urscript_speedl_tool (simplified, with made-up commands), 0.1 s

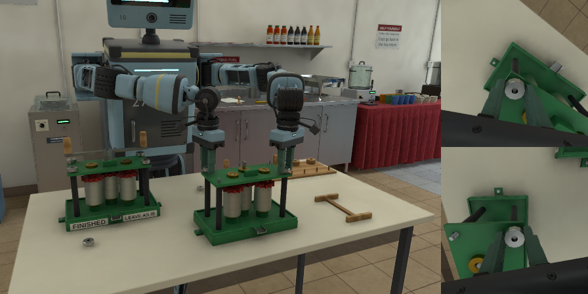R -34 347 1019, 0 100 0, -57 0 82, 28. L 203 346 1024, 0 100 0, -72 0 -69, 29. Base. Camera 540, 0 27 96, 100 -1 0

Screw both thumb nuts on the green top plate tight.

right: speedl(in_tool([0.000, 0.000, 0.000, 0.00, 0.00, 0.00]), a=5)
right: rq_move(155)
left: speedl(in_tool([0.000, 0.000, 0.000, 0.00, 0.00, 0.00]), a=5)
left: rq_move(155)
set_base([0.000, 0.000, 0.00])
